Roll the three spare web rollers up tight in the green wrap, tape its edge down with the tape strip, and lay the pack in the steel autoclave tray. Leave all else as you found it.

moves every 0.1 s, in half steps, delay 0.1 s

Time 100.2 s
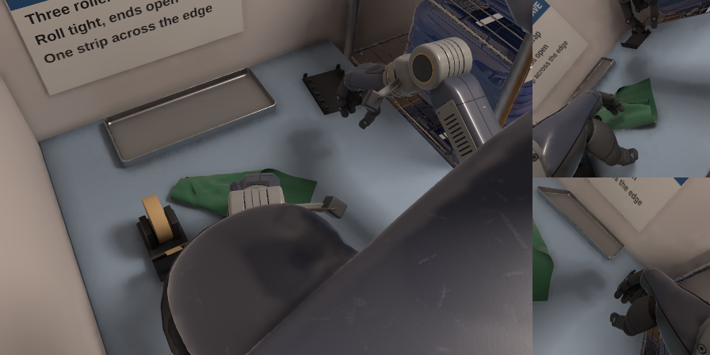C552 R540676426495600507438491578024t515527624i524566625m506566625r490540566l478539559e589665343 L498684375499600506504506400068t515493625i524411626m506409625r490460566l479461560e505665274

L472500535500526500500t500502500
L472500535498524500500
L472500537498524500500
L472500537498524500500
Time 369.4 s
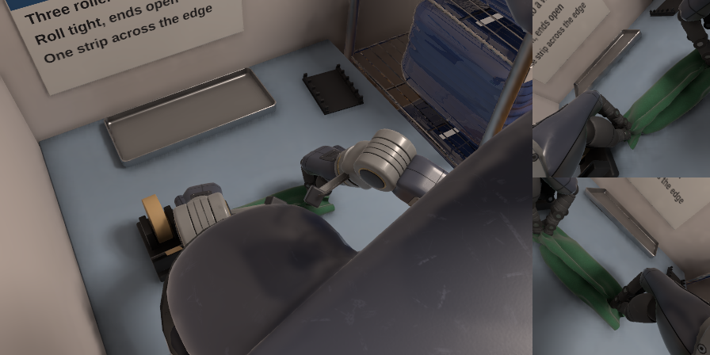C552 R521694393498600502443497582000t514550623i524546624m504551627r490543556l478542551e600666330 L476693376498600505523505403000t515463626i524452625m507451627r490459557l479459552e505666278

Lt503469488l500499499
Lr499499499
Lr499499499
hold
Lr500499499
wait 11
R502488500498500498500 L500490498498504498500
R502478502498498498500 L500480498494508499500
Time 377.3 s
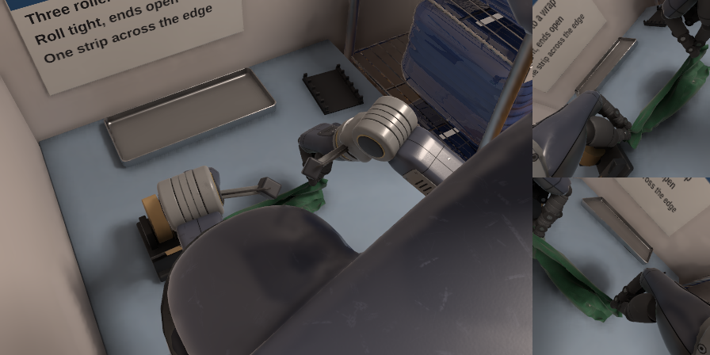C552 R520683395500600500442500581000t514550622i524546624m504551627r490543556l478542551e595666337 L475682375500600499516499401000t515463626i524452625m508451627r490457556l478458551e502666285

hold
hold
R504498497 L501498496
hold
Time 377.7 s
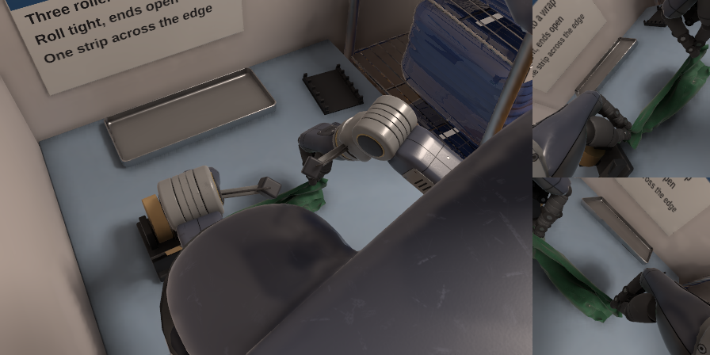C552 R520682395500600500442500581000t514550622i524546624m504551627r490543556l478542551e595666337 L476682375500600500516500401000t515463626i524452625m508451627r490457556l478458551e502666285

hold
R502498498
hold
hold
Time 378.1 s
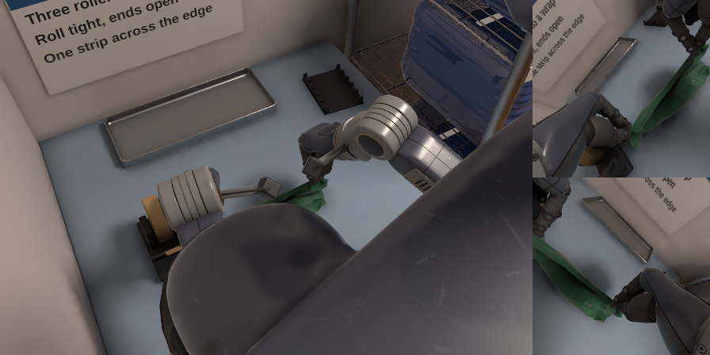C552 R520682395500600500442500581000t514550622i524546624m504551627r490543556l478542551e595666337 L476682374500600500516500401000t515463626i524452625m508451627r490457556l478458551e502666284

hold
hold
hold
hold
hold
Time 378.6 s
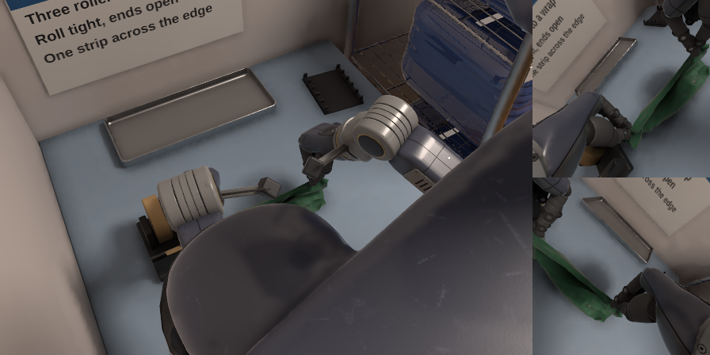C552 R520682395500600500442500581000t514550622i524546624m504551627r490543556l478542551e595666337 L476682374500600500516500401000t515463626i524452625m508451627r490457556l478458551e502666284

hold
hold
hold
hold
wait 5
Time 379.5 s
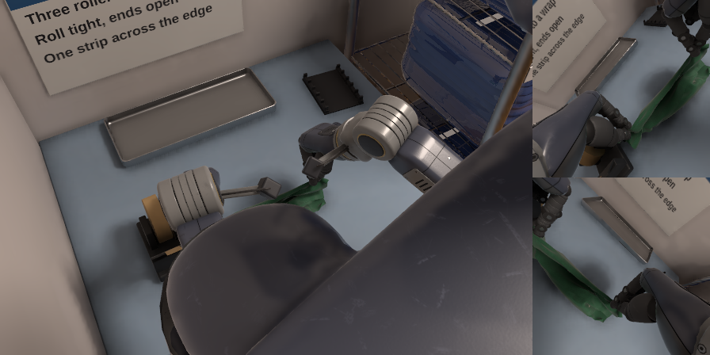C552 R520682395500600500442500581000t514550622i524546624m504551627r490543556l478542551e595666337 L476682374500600500516500401000t515463626i524452625m508451627r490457556l478458551e502666284

hold
hold
hold
hold
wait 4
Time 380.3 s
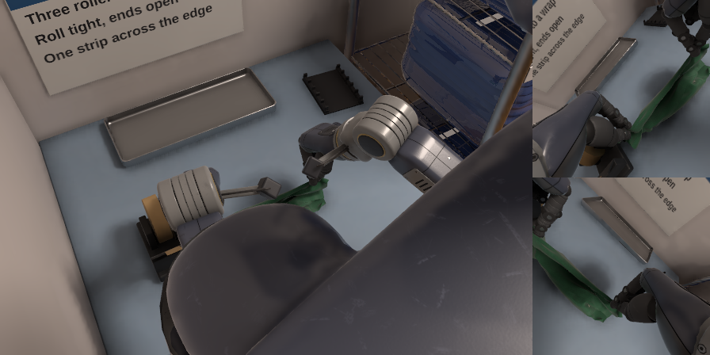C552 R520682395500600500442500581000t514550622i524546624m504551627r490543556l478542551e595666337 L476682374500600500516500401000t515463626i524452625m508451627r490457556l478458551e502666284

hold
hold
hold
hold
hold
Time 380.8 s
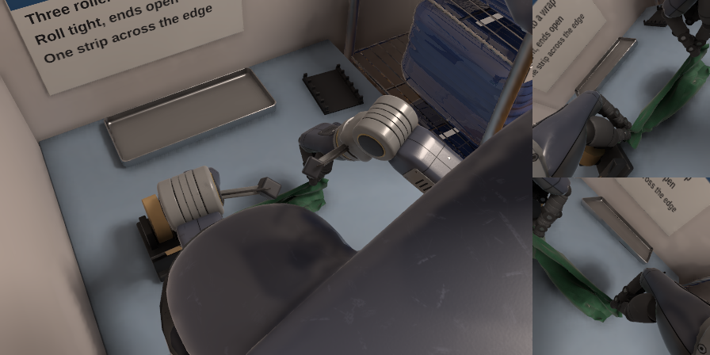C552 R520682395500600500442500581000t514550622i524546624m504551627r490543556l478542551e595666337 L476682374500600500516500401000t515463626i524452625m508451627r490457556l478458551e502666284

hold
hold
hold
hold
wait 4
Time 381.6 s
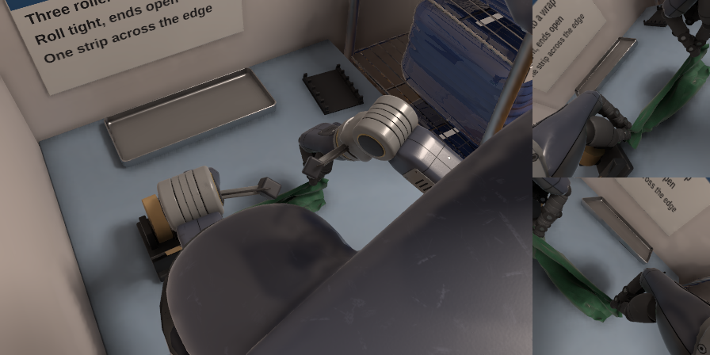C552 R520682395500600500442500581000t514550622i524546624m504551627r490543556l478542551e595666337 L476682374500600500516500401000t515463626i524452625m508451627r490457556l478458551e502666284

hold
hold
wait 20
R498494502491498493500 L502500498
R497488505479496485500 L504504497500502500500
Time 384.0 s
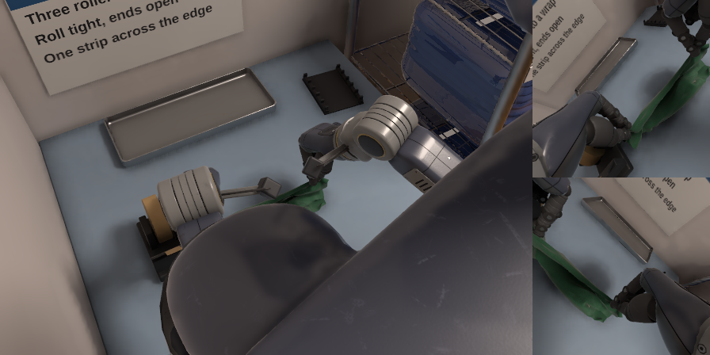C552 R520682395501600499442502581000t514550622i524546624m504551627r490543556l478542551e593666339 L476682374500600500516500401000t515463626i524452625m508451627r490457556l478458551e502666284

R495484507477494482500 L504506499
R495484505477494482500 L504506499500502500500
R496486503477496482500 L504504497500504500500
R500490498477496482500 L503504495
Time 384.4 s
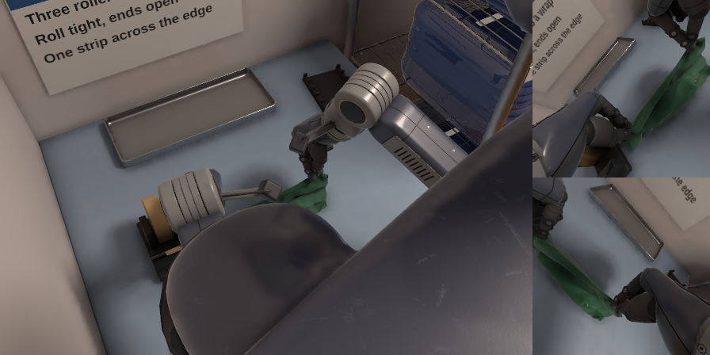C552 R520680396513598484440521577000t514550622i524546624m504551627r490543556l478542551e586664349 L476684374500600499515499401000t515463626i524452625m508451627r490457556l478458551e502666284

R503496493477494484500 L503504493
R504500489479492485500 L505504493
R503500491486496490500 L505502493
L505502493
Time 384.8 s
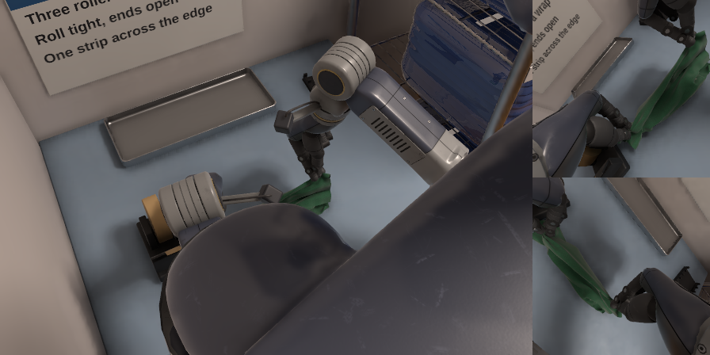C552 R520678394527591468441541569000t514550622i524546624m504551627r490543556l478542551e579660357 L477685374500600499513499401000t515463626i524452625m508451627r490457556l478458551e503666283

hold
hold
hold
hold
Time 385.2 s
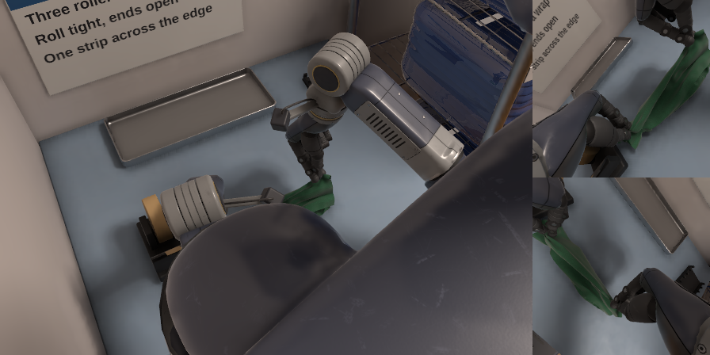C552 R520678394528590466442544568000t514550622i524546624m504551627r490543556l478542551e578660358 L477685373500600499513500401000t515463626i524452625m508451627r490457556l478458551e504666282

hold
R502500500 L500500500
hold
hold
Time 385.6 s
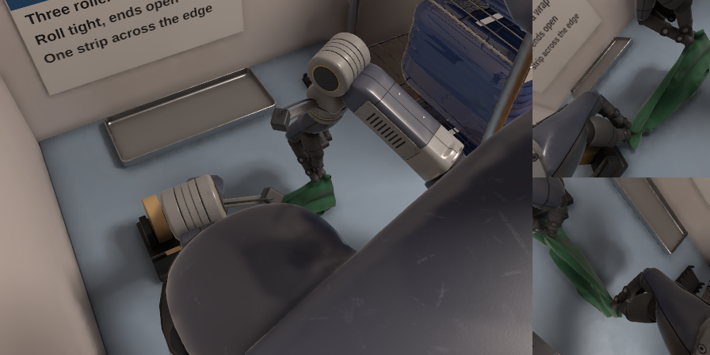C552 R520678394528590466442544568000t514550622i524546624m504551627r490543556l478542551e578660358 L477685373500600499513499401000t515463626i524452625m508451627r490457556l478458551e503666282

hold
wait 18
R501508496 L503502495
R503516491 L505504491
R504518489 L506502489
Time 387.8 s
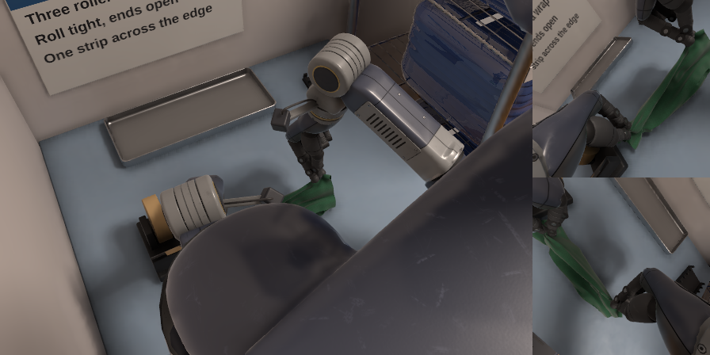C552 R520680394528590466442544568000t514550622i524546624m504551627r490543556l478542551e579660357 L477686373500600499513499401000t515463626i524452625m508451627r490457556l478458551e504666281

R507518491500502500500 L506502489502498500500
R505520491502502500500 L505506491
R505520491502502502500 L505508491500498500500
R505518491505502503500 L505510491
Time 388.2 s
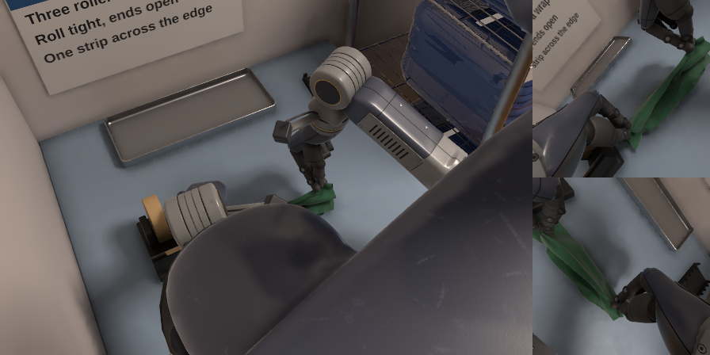C552 R521684392528590466443544569000t514550622i524546624m504551627r490543556l478542551e580661355 L478687371500600500514500401000t515463626i524452625m508451627r490457556l478458551e505666279

R507518491505502505500 L505512493500498500500
R507518491507502505500 L505516493
R507518491507502505500 L505514493500498502500
R503510493 L501508496
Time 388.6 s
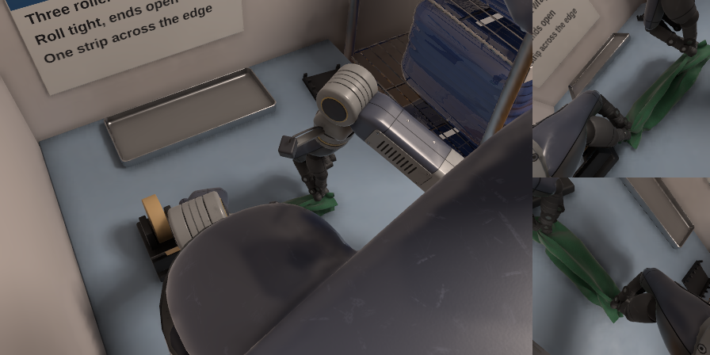C552 R522688391525592469442539572000t514550622i524546624m504551627r490543556l478542551e584663350 L479690370500600500515500401000t515463626i524452625m508451627r490457556l478458551e507665276

hold
hold
hold
L502498498
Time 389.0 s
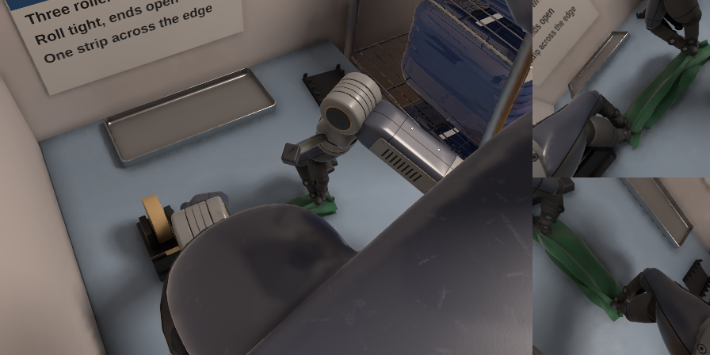C552 R522689390523593471442537572000t514550622i524546624m504551627r490543556l478542551e586664349 L479691369499600500516500401000t515463626i524452625m508451627r490457556l478458551e507665275

R503500495503500504500 L504498497500498500500
R508502488514498510500 L504500499502496500500
R511504482523496516500 L506502501502492500500
R513504480524494522500 L506504499502490502500
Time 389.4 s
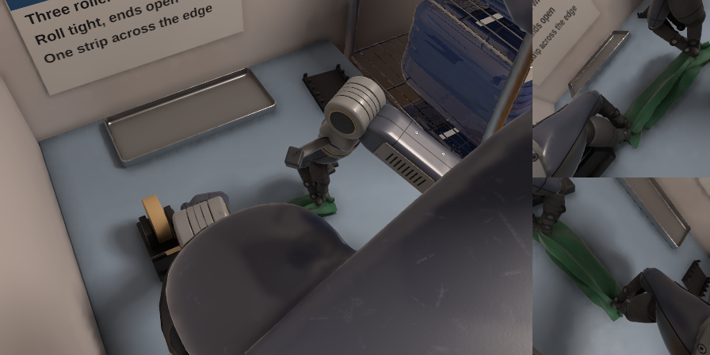C552 R523690389520595475440532574000t514550622i524546624m504551627r490543556l478542551e588665345 L479691369499600500518501402000t515463626i524452625m508451627r490457556l478458551e507665275

R513504480524494522500 L506504499504490501500
R513504482526496522500 L506502501504490501500
R511506484523496518500 L504504501502492500500
R508510486516496513500 L504506501502492500500
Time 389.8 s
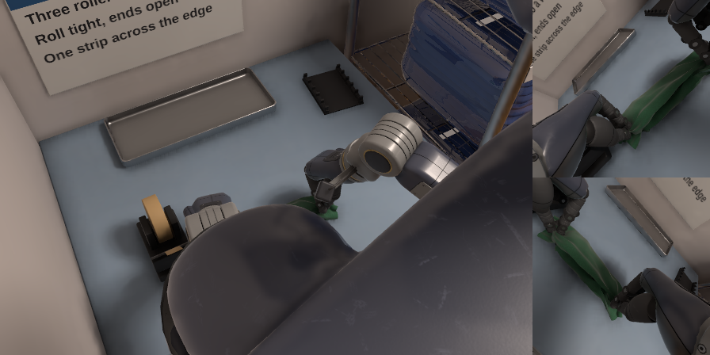C552 R525691386503600496434505575000t514550622i524546624m504551627r490543556l478542551e603666326 L480692370499600503526503403000t515463626i524452625m508451627r490457556l478458551e508665272

R505512493510498509500 L504510499500492502500
R503514495 L504510499500494500500
R504514497t503514494i496493497 L504510499500496500500t502471489i497509496m497512493
R504508497t502503498i499501500m502496496r500499502l501499502 L503508495500498500500t501484494i499499500m499501496r500501502l500501501
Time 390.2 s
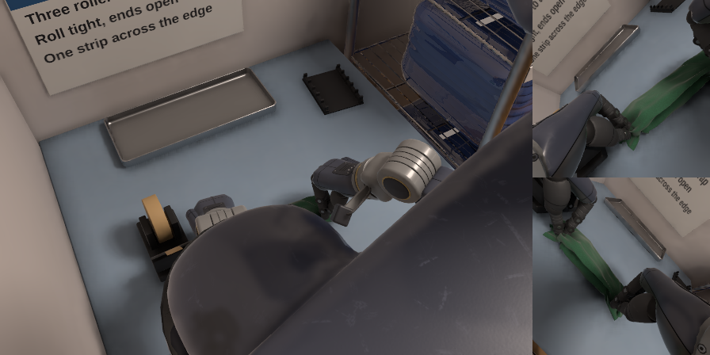C552 R525694385498600502433497574000t514550622i524546624m504551627r490543556l478542551e606665321 L481694370498600503530504405000t515463626i524452625m508451627r490457556l478458551e508664271

R505504495500500500500t501485502i500514502m502510499r500498506l501498505 L503506491t500504498i500485502m499487499r500502506l501501503
R505504495t501479502i501518502m502517499r500497509l501497506 L503506491t500516499i500476501m499481500l501502507
R503502495t502477503i500519501m502517500l500499506 L503502493t500519499m499482500r500501507l501502507
R503500495t501482501i500518499m501513500r500499505 L503502493t500516499i499481498m498482499
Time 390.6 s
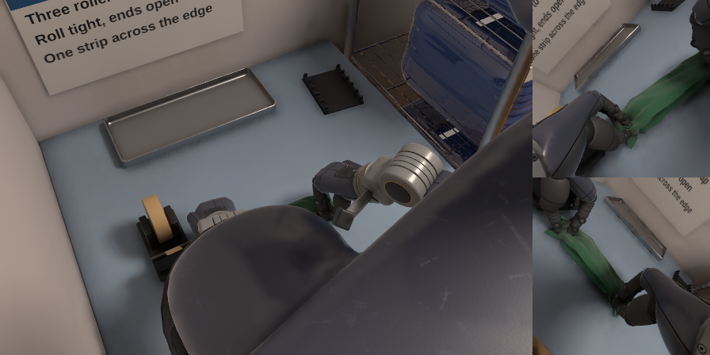C552 R526694384497600503433496574008t515537624i524557625m506563625r490540563l479539556e607664320 L481694369498600503531504405018t515470625i524437626m507437625r490459561l479460556e509664270

R503502495i499515498m500503500l500500502 L503502493t500509499i499488498m498487499r500501503
R503500495t500497500 L503500491t500506499i499492497m498490499r500500502l500500501
R505500495t500499500i500506499m500498500 L503500491i500493499m499493500
R505500495i500502500l500500501 L503500493t500491500i500501501m501501501r500499500
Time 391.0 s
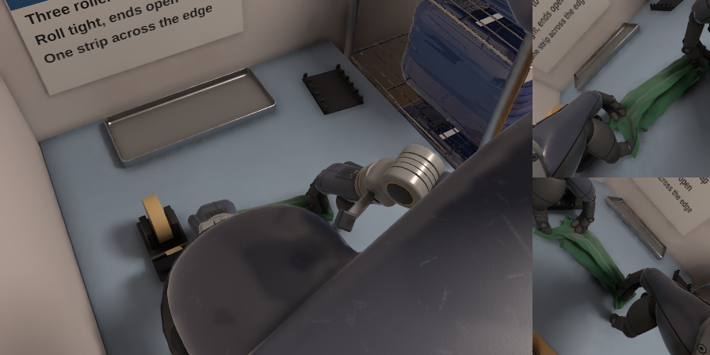C552 R526695383497600502433497574031t515525624i523573624m506570625r490540566l478539559e607664320 L482695368498600503531503405043t515481624i523423624m505422624r490460565l479461559e510664269

R503500495i500500501m500499500 L503500493t501482498i500508501m501508500r500500497l500499498
R503500495i501495502 L503500493t502476495i500513500m501513498l501500497
R503500495i501494501 L503500493t502481495r500500497l501500497
R505500495t499498501i500494501 L503500491t501491498i500506500m500506499r500500497l501499497
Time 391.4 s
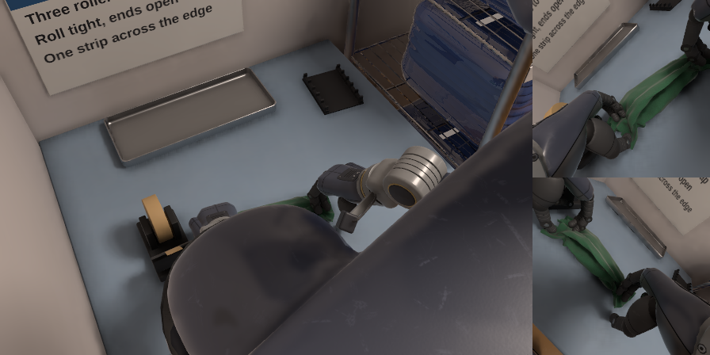C552 R527695383497600502433497574030t515526624i523574625m506569625r490540566l478539560e608664319 L482695367498600503531503405023t516466622i523428624m506428624r490460564l479461558e510663268

R505496493i500496500 L503494491500498500500t499501502i500502501m500501501r500500497l501500497
R505482493 L505480495500496500500t499506503i500500501r500500497l500500498
R505468493i500499500 L508468497500492500500t499507503r500500497l500500498
R505462495t500501499i500501500 L506462497500490500500t499513503i501499501m500500502r500499500l500499500
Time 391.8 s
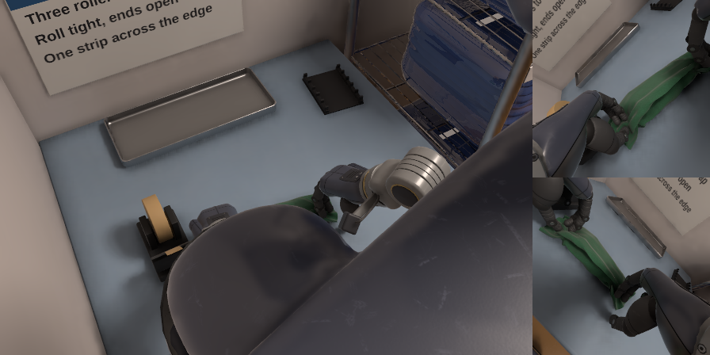C552 R528692382497600502433497574029t515524625i524567625m506568625r490540566l478539560e609664318 L483692366498600503533503406013t516461622i523433625m506432624r490460560l479461554e510663267

R505468495 L506466497500492500500t499517503i501495501m500495502r500500506l500500505
R501482496 L504482497l500501505
Lt500508500
R502498498 Lr500500502l500500502
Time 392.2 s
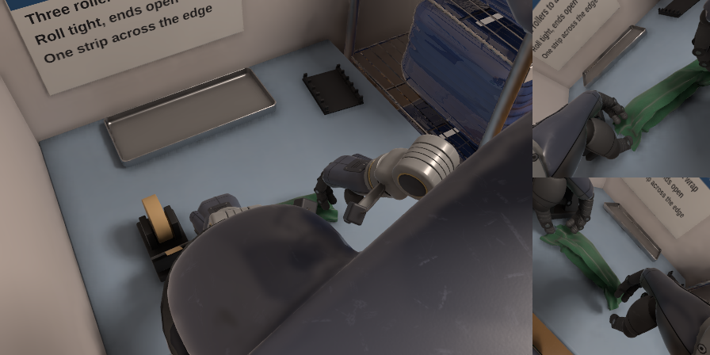C552 R529687381497600502433496574028t515525624i524568625m506568625r490540566l478539560e608664319 L484687365498600503538503407032t515476625i524429626m506429626r490460564l479461558e509664268

hold
hold
hold
hold
hold
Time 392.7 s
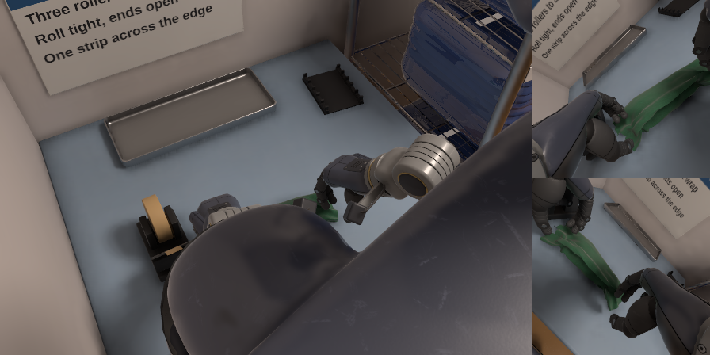C552 R529687381497600502433497574028t515525624i524568625m506568625r490540566l478539560e608664319 L484687365498600503538503407036t515479624i524428626m506427626r490460566l479461560e509664268

R497502496512502510500t500499500i500501500m500501500
R497504496524502520500
R499504494528502524500
R499504494529502526500
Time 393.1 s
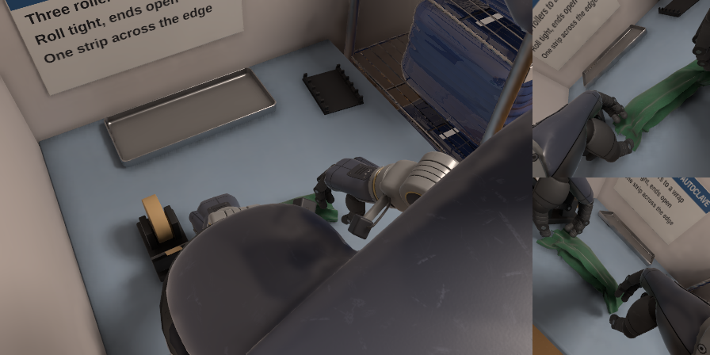C552 R528687381486598516435479573030t515524624i524569625m506569625r490540566l478539560e615660310 L484687365498600503538503407036t515479624i524428626m506427626r490460566l479461560e509664268

R497506494529502526500
R495508497528504524500
R495510497523502518500
R495512497515500514500
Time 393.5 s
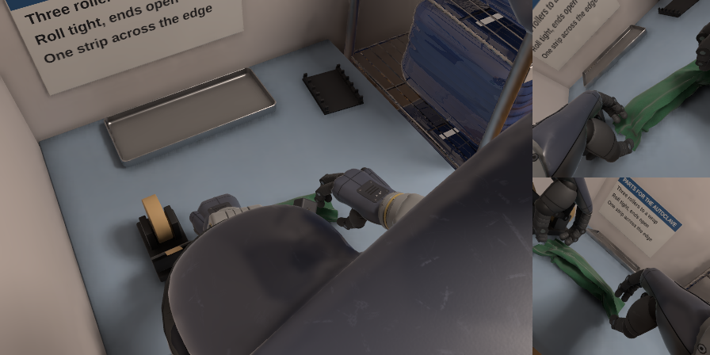C552 R527689381472590534442456568030t515524624i524569625m506569625r490540566l478539560e619655301 L484687365498600503538503407036t515479624i524428626m506427626r490460566l479461560e509664268

R494514501508500509500
R495514507
R494508513
R491502516
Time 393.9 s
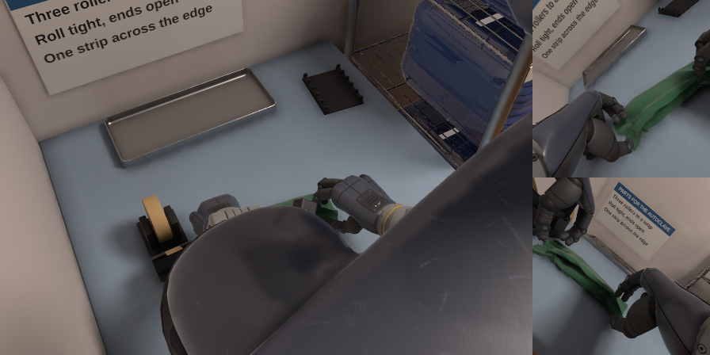C552 R525691382467586538444450566030t515524624i524569625m506569625r490540566l478539560e616653296 L484687365498600503538503407036t515479624i524428626m506427626r490460566l479461560e509664268

R491498516
R491498516
R491498516
R492496514
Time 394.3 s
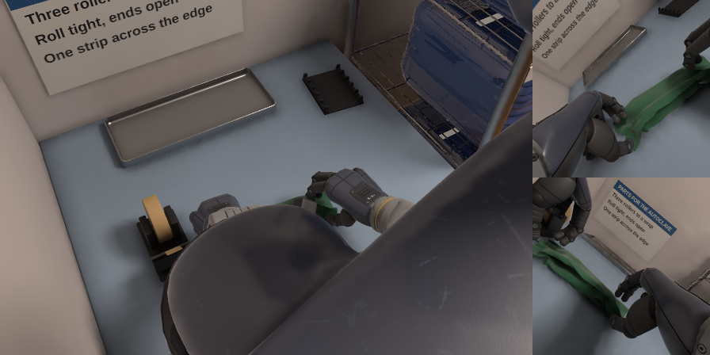C552 R523691386467586538444450566030t515524624i524569625m506569625r490540566l478539560e615656300 L484687365498600503538503407036t515479624i524428626m506427626r490460566l479461560e509664268

R495488507
R500482500
R507482493
R511484484
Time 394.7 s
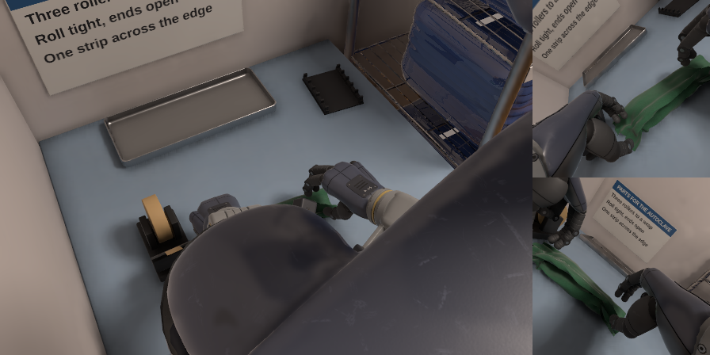C552 R522688387467587538444450566030t515524624i524569625m506569625r490540566l478539560e615657303 L484687365498600503538503407036t515479624i524428626m506427626r490460566l479461560e509664268

R516486477
R518486475
R513492482
hold
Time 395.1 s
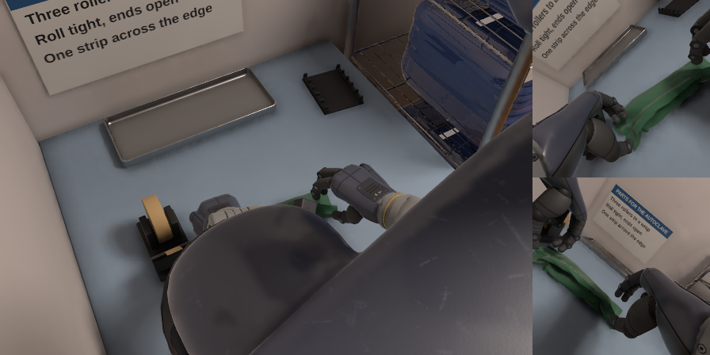C552 R525686383467587538444450566030t515524624i524569625m506569625r490540566l478539560e618653298 L484687365498600503538503407036t515479624i524428626m506427626r490460566l479461560e509664268

hold
hold
hold
hold
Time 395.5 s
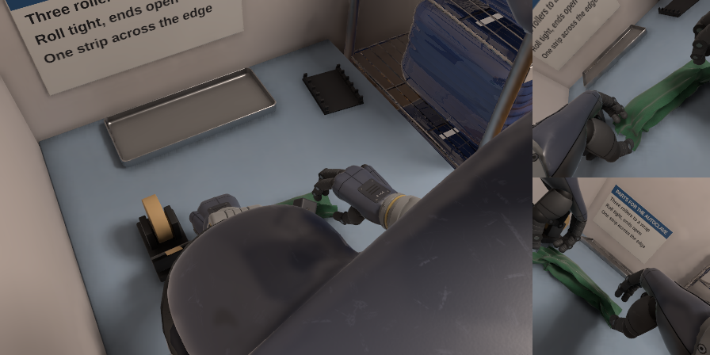C552 R525686383467587538444450566030t515524624i524569625m506569625r490540566l478539560e618653298 L484687365498600503538503407036t515479624i524428626m506427626r490460566l479461560e509664268

hold
Re493500495
Re481496481
Re473492472
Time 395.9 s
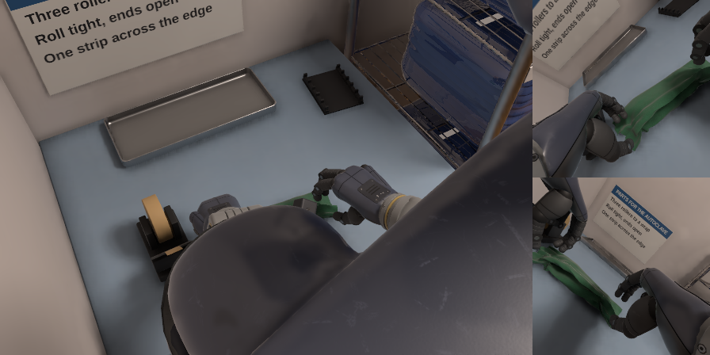C552 R525686383467587538444450566030t515524624i524569625m506569625r490540566l478539560e618653297 L484687365498600503538503407036t515479624i524428626m506427626r490460566l479461560e509664268

Re471490472
Re472490476
Re474490478
Re474492480
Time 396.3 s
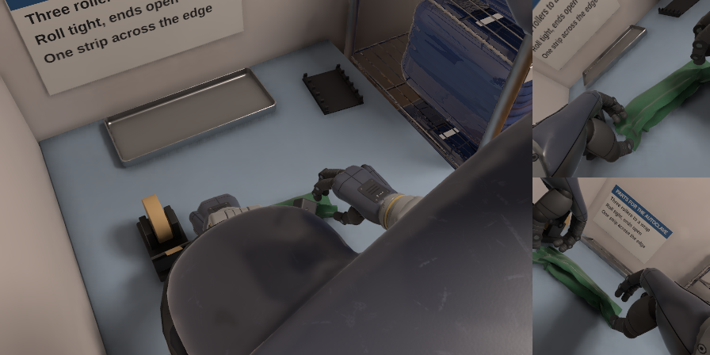C552 R525686383467587538444450566030t515524624i524569625m506569625r490540566l478539560e610651290 L484687365498600503538503407036t515479624i524428626m506427626r490460566l479461560e509664268

R500500498t500499500i500501500m500501500e474490480 L502498500t500498500i500503499m500503499
R490506488509500507500e480484475 L497488496500504500500t500496500i499504499
R476512476519500515500 L493476493500510500500t500499501i500502500m500502500
R468516467524500520500 L490472491500514500500t500496500i500502500m500502500
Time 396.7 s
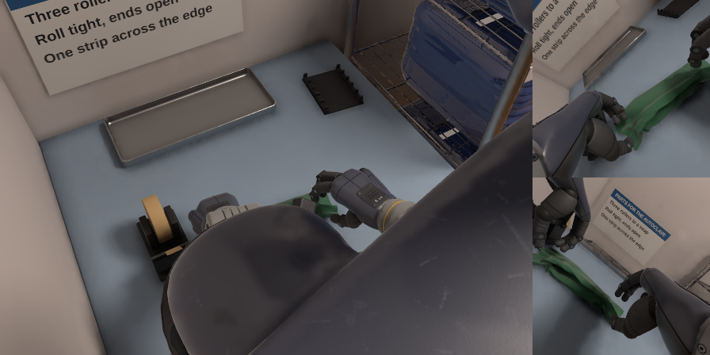C552 R524687381464584542446445564032t515523624i524570625m506570625r490540566l478539560e606649286 L483685365498600503536503407031t515476624i524431625m506430625r490460566l479461560e509664269

R468516467526502520500 L490472491500514500500t500499500i500499500m500501500
R474516480518502513500 L495480495500508500500
R481516497507500507500 L498492498t500501500i500499500
R487510508
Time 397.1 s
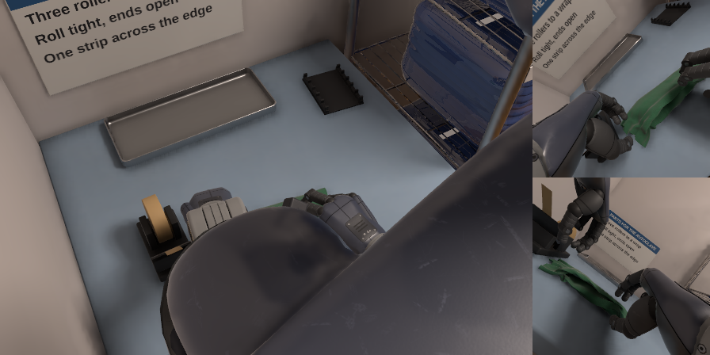C552 R516690377455571554454430554032t515523624i524570625m506570625r490540566l478539560e602647283 L481680363498600503528503404029t515475624i524430625m506431625r490460566l479461560e509664271

R490504514
R492502515
R492500515
R494494513
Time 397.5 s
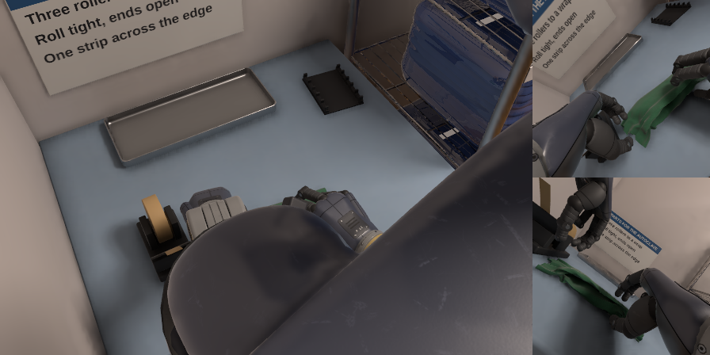C552 R514691379455571554454430554032t515524624i524570625m506570625r490540566l478539560e600649285 L481680364498600503528503404030t515476624i524431625m506431625r490460566l479461560e509664271

R497488509t501500501
R499486504
R499486504
R499486504
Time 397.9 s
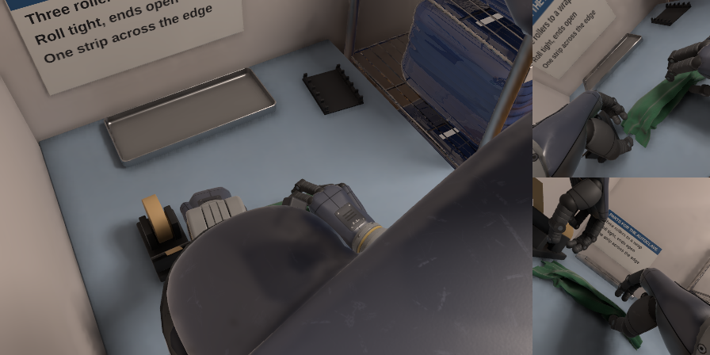C552 R513689381455571554454430555032t515523625i524570625m506570625r490540566l478539560e600650286 L481680364499600503528503404030t515476624i524431625m506431625r490460566l479461560e509664271

R499484504
hold
R500496500
hold
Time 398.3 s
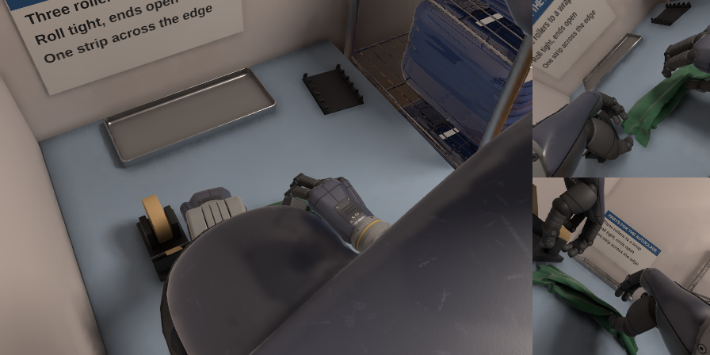C552 R513687382455571554454430554032t515523625i524570625m506570625r490540566l478539560e599650286 L481680364499600503528503404030t515476624i524431625m506431625r490460566l479461560e509664271

hold
R502500500
R502498500
R500494500502500502500
R500490502
R500488502
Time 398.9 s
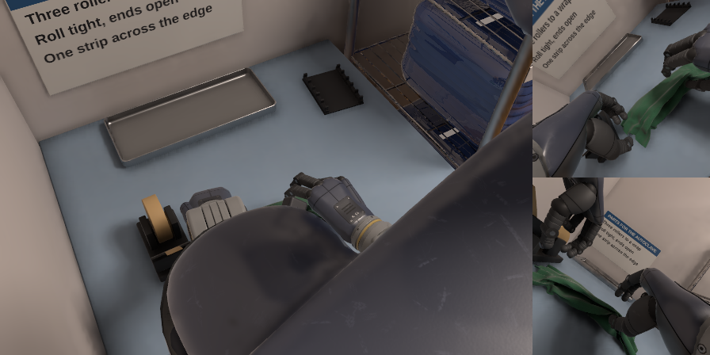C552 R513686383455571554454429554032t515523625i524570625m506570625r490540566l478539560e599650286 L481680364499600503528503404030t515476624i524431625m506431625r490460566l479461560e509664271

R498486502
R499486504
R500488502
R503498495
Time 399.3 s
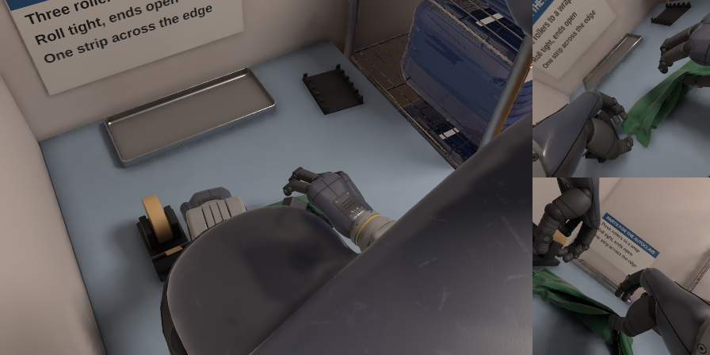C552 R512683384455571554454429554032t515523625i524570625m506570625r490540566l478539560e599650286 L481680364499600503528503404030t515476624i524431625m506431625r490460566l479461560e509664271

R506510489e514500502
R508514485e516498499
R509514482e511494494
R511514482e509490490
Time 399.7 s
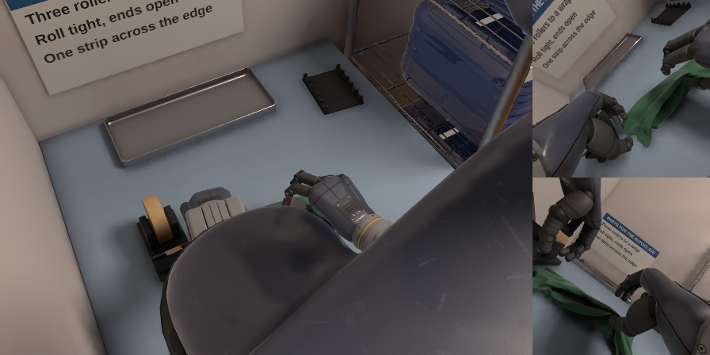C552 R513685381454570555454429554032t515523625i524570625m506570625r490540566l478539560e602649286 L481680364499600503528503404030t515476624i524431625m506431625r490460566l479461560e509664271

R509512480e509490490
R506506489e505494493
R503502495e502498498
Re500500498
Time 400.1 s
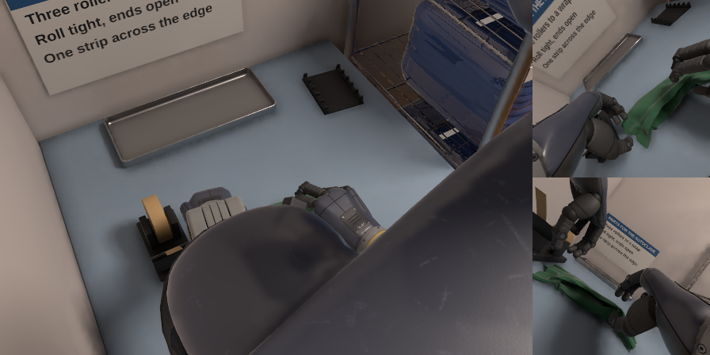C552 R515687378454570555454429554032t515524625i524570625m506570625r490540566l478539560e603648285 L481680364499600503528503404030t515476624i524431625m506431625r490460566l479461560e509664271

hold
hold
R516502513495500497500
R529508526491500495500
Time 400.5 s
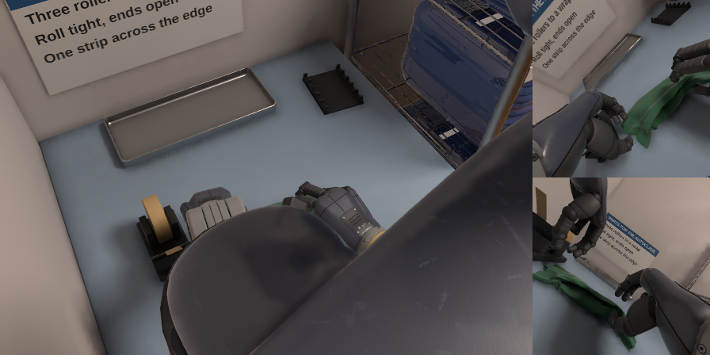C552 R515687378455571554454430554032t515524625i524570625m506570625r490540566l478539560e603648285 L481680364499600503528503404030t515476624i524431625m506431625r490460566l479461560e509664271

R522512525493500497500
R509514519
R500512514
R500508510
